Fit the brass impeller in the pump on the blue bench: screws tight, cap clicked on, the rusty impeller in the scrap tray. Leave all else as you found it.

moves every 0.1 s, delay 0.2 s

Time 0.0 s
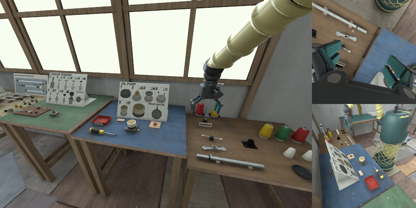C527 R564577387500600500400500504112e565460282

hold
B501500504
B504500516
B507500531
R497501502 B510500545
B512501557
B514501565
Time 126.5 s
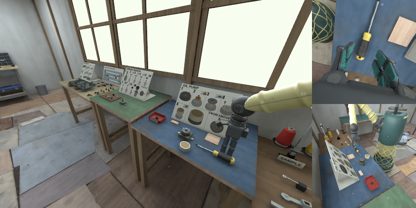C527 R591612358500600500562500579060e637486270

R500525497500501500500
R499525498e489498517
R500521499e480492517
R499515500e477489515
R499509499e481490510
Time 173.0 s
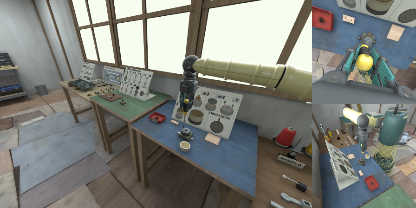C527 R544577403500600500577500437031e633529322

R499505500500504500500
R498504500500522500500e500498499
R498504501500541500500e498493498
R499504502500550500500e496490497
R499504503500552500500e495489497
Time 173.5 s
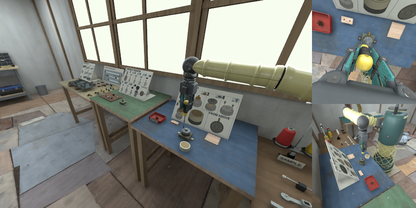C527 R543578403500600501561500421031e632527321

R500504503499552500500e495488497
R501504503499552500500e495486496
R501504502500553500500e494486496
R501504502500554499500e493486496
R501504502499555499500e492485496
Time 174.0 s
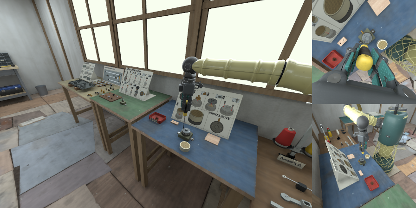C527 R543578404499600500478500402031e630521320

R501504502499555500500e491484495
R502504502500555500500e492484494
R502504501499555500500e492484495
R502504501499554500500e491483494
R501503500499554499500e489482493
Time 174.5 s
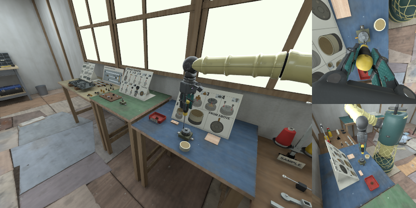C527 R544578405500600501405500468031e626512317

R502503499500555500500
R502503499500555500500e489481492
R502503499499555500500
R501503499499554500500e485480492
R501503498500554499500e484480492
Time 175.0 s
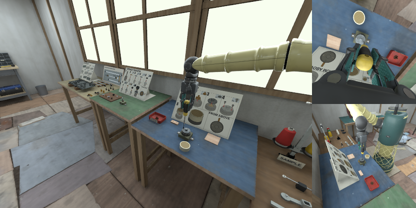C527 R546578405499600500431499572031e619500311

R501503498500556499500
R501503498500557499500e477475490
R500503497499557499500
R500503497499556499500e472476490
R500500497499538499500
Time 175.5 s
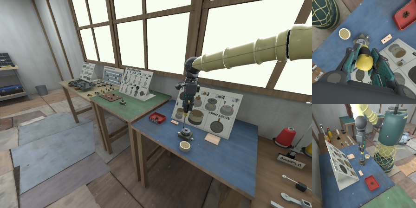C527 R546579404499600501528500596031e608487306

R500496498e483487494
R500494500500488499500e491494497
R499495501500468499500
R500498502500458500500
R501500504500451501500e525521510
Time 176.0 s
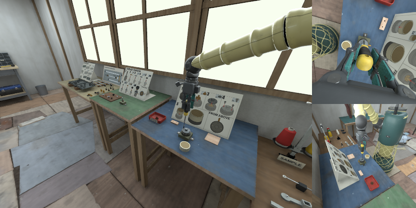C527 R546577403500600501554499584031e603483304

R500500503500446500500e527525512
R498500502500444500500
R497500502500444500500e520523511
R497500502500445500500
R498500502500445500500e517523511
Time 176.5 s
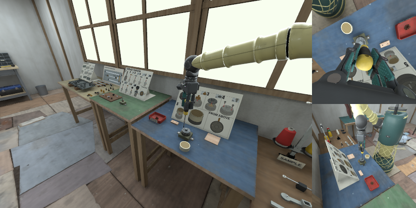C527 R546577405500600500470500595031e613492308

R496499501500445500500
R496500500500445501500e513522510
R496500499500446500500e512522509
R498500500500447500500e511520508
R497499499500447500500
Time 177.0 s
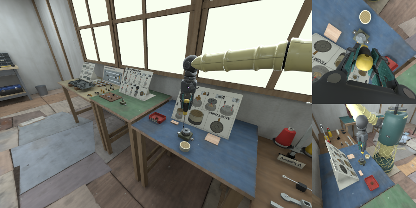C527 R544577405500600500401500511031e623507315

R497500498500447500500e509517507
R497500497500447500500
R499500498500446500500e508518506
R498499497500446500500
R499500497500447500500e508517505
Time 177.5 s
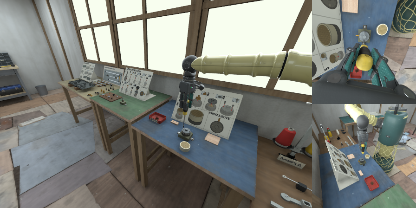C527 R543577405500600500430500429031e627514317

R499500497500447500500
R500500497500447500500e507515505
R500500497500448500500
R502500498500452500500e506515504
R502500499500458500500
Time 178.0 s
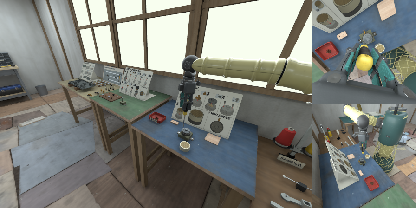C527 R543577403500600501524501403031e631523320

R501500499500471500500
R499500499500487500500
hold
hold
hold
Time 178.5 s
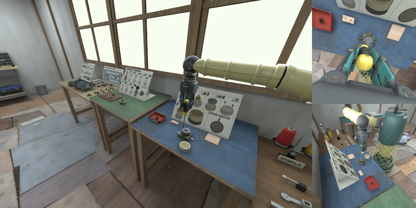C527 R544577403500600501577501436031e633527321

R501500500
hold
R500501500
R500502500
R500504500
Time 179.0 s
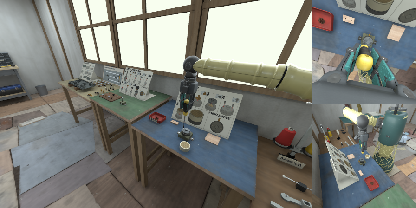C527 R544577403500600501577501436031e633527321

R500505500500503500500
R498504500500521500500e499499500
R498503501500541500500e497494499
R498503502500550500500
R498503502500552500500e495488497
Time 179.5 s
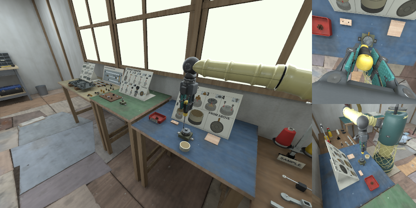C527 R544578403500600501553500415031e632526321

R499503502500553500500
R500503502500552500500e495487496
R501503502500552500500
R501503502499554500500e493486496
R501503502499555500500
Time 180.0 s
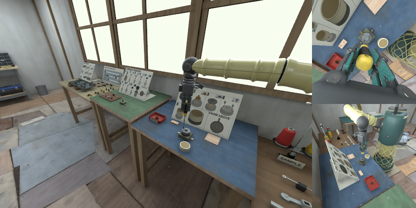C527 R543579404500600501460501409031e629518318

R501503502499555499500e491484495
R501503501499555499500
R501503501499554500500e490484495
R501503501500554500500
R502503500500555500500e490483494
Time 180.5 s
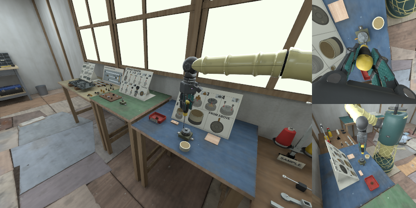C527 R544578405500600500402500478031e625511316

R502503500500555500500
R502503500499554500500e487482493
R501503499500555500500
R501503499500556499500e484479492
R501503499500556499500
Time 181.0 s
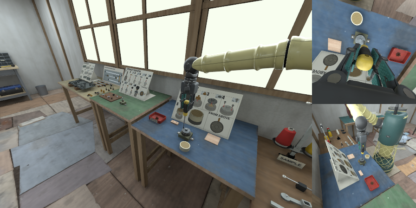C527 R545578405499600500431500572031e619501312

R502503498500557500500e479477490
R501503497500558499500e477477489
R501503497500557499500
R500503498499554499500e469476491
R500499498499536499500
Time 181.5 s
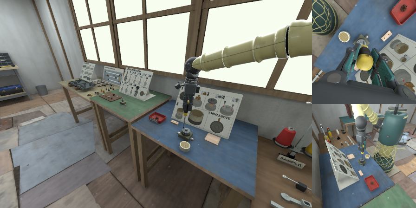C527 R546579404499600501540500592031e606486305

R500496499499511499500e482487494
R500494500500486499500e492495498
R499495501500467499500e509506503
R499498502500456500500e521516508
R501500503500449500500
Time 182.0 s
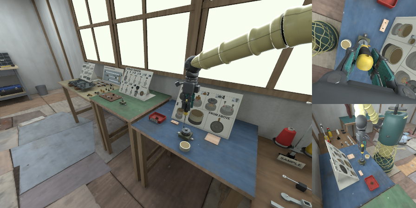C527 R546577404500600500546499589031e601482303

R499500502500444500500e527524511
R497499501500443500500
R498500502500443500500e523525512
R498500502500444500500
R497500501500445501500e518524511
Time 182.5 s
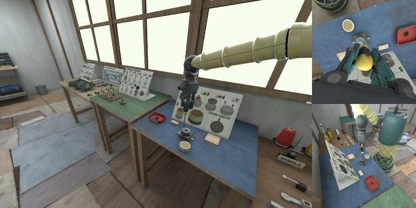C527 R545577405500600501457500590031e612491308

R496500500499445501500
R497500500500446500500e514521509
R497500500500447500500
R498500499500447500500e511519508
R498500498500446500500
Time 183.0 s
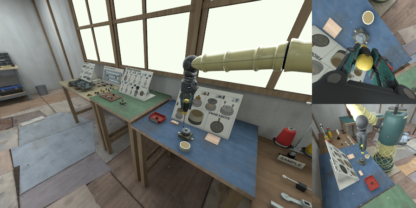C527 R544577405500600500400500498031e622505314

R498500498500446500500e510519507
R498499497500447500500
R498500497500447500500e509518506
R499500497500446500500
R500501498500446500500e508517505
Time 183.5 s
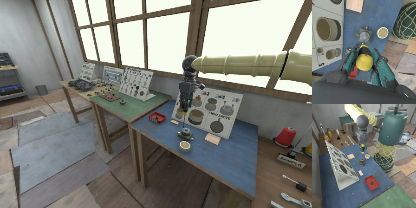C527 R543577404500600500441500419031e626513317

R500499498500447501500
R501500498500448500500e508516504
R501500497500449500500
R501500498500453500500e505513504
R501500499500459500500
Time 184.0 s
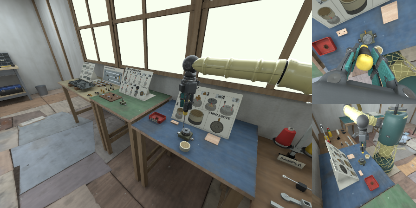C527 R543577403500600500537500407031e631522320

R500501500500474500500
R500500500500490500500
hold
hold
R500500500500500500500
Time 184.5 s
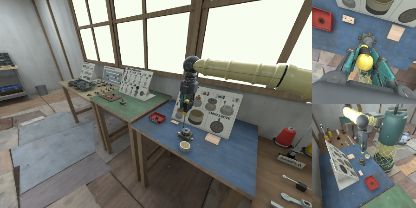C527 R544577403500600500577500436031e633526320

hold
R500501500
R500503500
R499504500
R499505500500503500500e501504502
R498503500500521500500e500500500
R498503500500541500500
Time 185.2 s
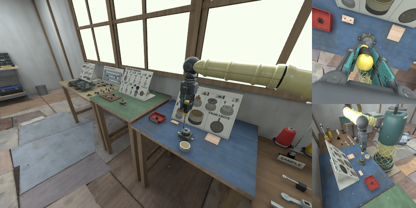C527 R544579403500600500577500436031e633527321

R498503501500551500500e496488496
R499503501500552500500
R499503501499552500500e495487496
R500503501499553500500
R500503502499553500500e493486496
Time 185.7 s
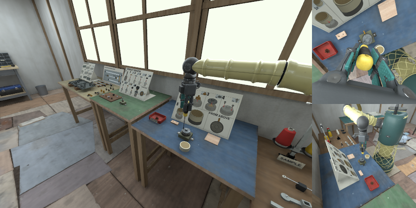C527 R544579404500600501498501400031e630521319

R500503502499554500500
R500503502499555500500e491485496
R500503501499555500500
R501503501499554500500e491484495
R501503501499555500500e490484495
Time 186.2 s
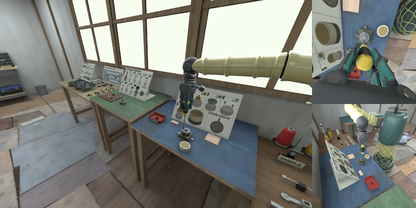C527 R544579405500600501414500449031e626511316

R501503501499555500500e489483495
R501503501499555500500
R501503500500555500500e486481493
R501503499500554499500
R501503499500554500500e484480492
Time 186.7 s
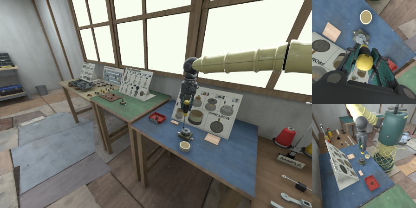C527 R545579405500600500412499548031e620502312

R501503499499556500500e483480492
R501503499499557500500e480478492
R501503499499558499500e477476491
R501503498500558499500
R501503497500557499500e470475489
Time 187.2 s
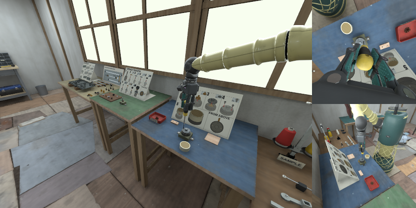C527 R546579405499600500487500599031e613492308

R501503497499554498500e470478491
R500499498499536499500
R499496500499511499500
R499494501500480499500e509508504
R499495502500455500500e525519508
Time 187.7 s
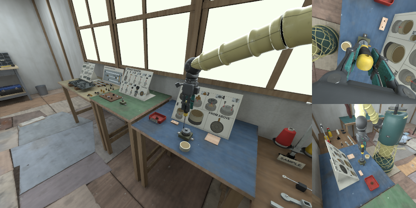C527 R546579404499600501566500575031e600481303

R500499503500445500500e529524511
R499500503500444500500
R498500501500444500500e524524511
R497499501500444500500
R498500501500444501500e520524511
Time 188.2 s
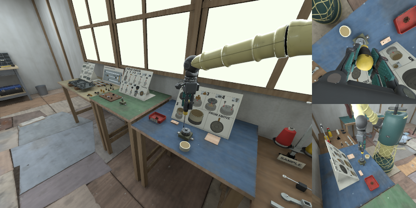C527 R545577405500600501475500597031e612492308

R497500501499444501500
R497500500500445500500e516522510
R497499499500446500500
R498500499500446500500e513520508
R498500499500447500500
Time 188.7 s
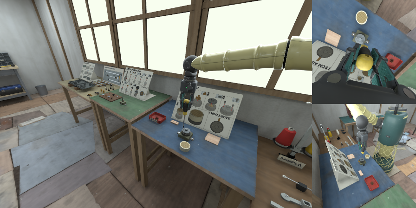C527 R544577405500600500407500536031e620502312

R498500498500447500500e511519507
R498499498500446500500
R499500498500446500500e510519506
R499500498500447500500
R499500498500447500500e509517505
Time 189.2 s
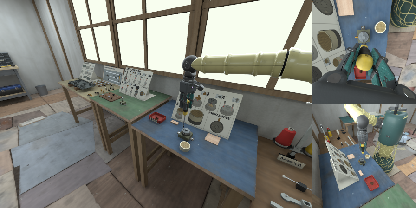C527 R543577404500600500428500431031e627514317

R499499497500446500500
R500500497500446500500e507516505
R501500498500447500500
R501501499500449500500e506516505
R501500499500452500500
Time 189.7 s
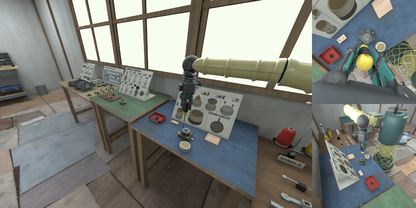C527 R544577403500600500520500402031e631522319

R501500499499457500500e505513504
R501499500500467500500
R500501500500483500500
hold
hold
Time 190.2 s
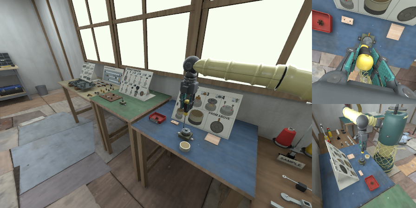C527 R544578403500600500576500435031e633528321

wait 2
R500500500
R500501500
R500503500
R499504500
R499505500500503500500
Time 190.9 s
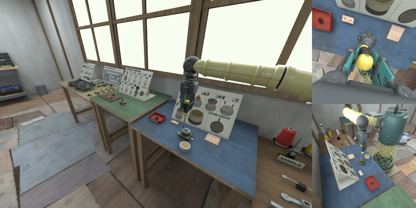C527 R544578403500600500577500436031e633528321

R499503500500521500500
R499503500500541500500e498493497
R499503500500551500500
R499503501499552500500e495488497
R499503501499552500500
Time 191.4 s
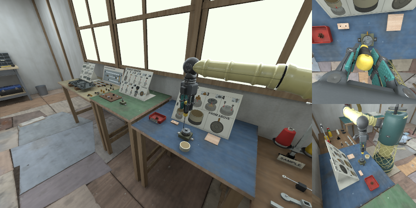C527 R544579403500600501536501407031e632524320

R499503501499552500500e493487497
R499503501499553500500
R500503502499554500500e492486497
R500503502499554500500
R500503501499554500500e491485496
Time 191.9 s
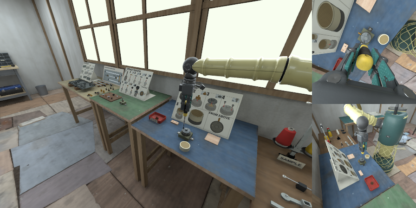C527 R544579404499600501450501413031e629518318

R500503501499555500500e491486496
R501503501499555500500
R501503501499554500500e489483495
R501503500499554500500
R501503500499555500500e488482494
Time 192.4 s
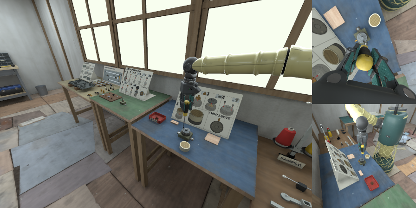C527 R544579405500600501400500508031e624507314

R501503500499555500500
R501503500499555500500e485481493
R501503499500555499500
R502503499500556499500e482478491
R502503499500557499500
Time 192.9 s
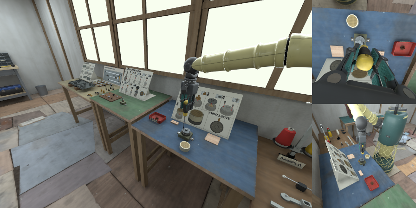C527 R545579405499600500457499590031e615496310

R502503498499557499500e476477490
R501503498499557499500
R500503497499555499500e470476491
R500499498499536498500
R499496499499511498500e481488496
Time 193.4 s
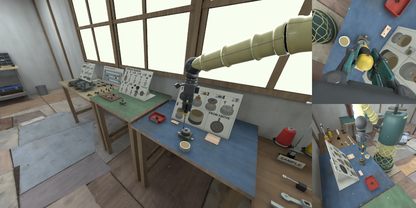C527 R546579404498600501549500587031e606486305

R499494501499486500500e492496499
R499495501500467500500e509506503
R499498502500456500500e521515507
R500500502500449500500e526522510
R499500502500444500500
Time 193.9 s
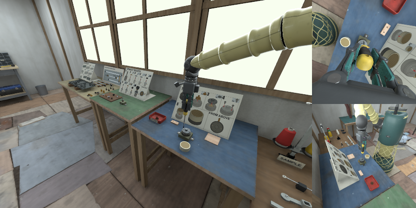C527 R546577404500600500529500596031e603484305

R498500501500443500500e525524511
R497499501500444501500
R498500501500444501500e521524510
R498500500500444500500
R497500499500444500500e517522509
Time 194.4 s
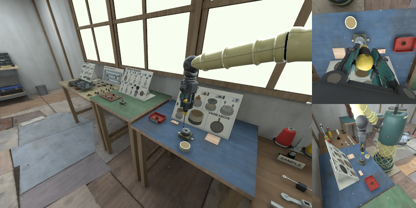C527 R545577405500600500431500572031e616497310

R497500499500444500500
R498500499500445500500e514521508
R498500499500446500500
R499500498500447500500e512520507
R498500498500447501500
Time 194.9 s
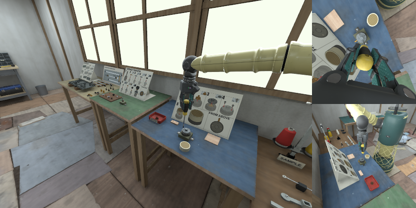C527 R544577405500600500403500475031e623508315

R499500498500446501500e510518506
R499500498500446500500
R500500498500447500500e508517505
R500499498500447500500
R501500498500447500500e508517505
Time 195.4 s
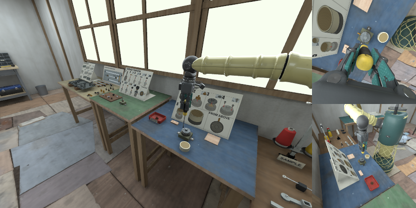C527 R543577404500600500461500408031e628515317

R501500498500448500500
R501500499500449500500e506515505
R501499500500454500500
R500501500500460500500e504512503
R500500499500475500500
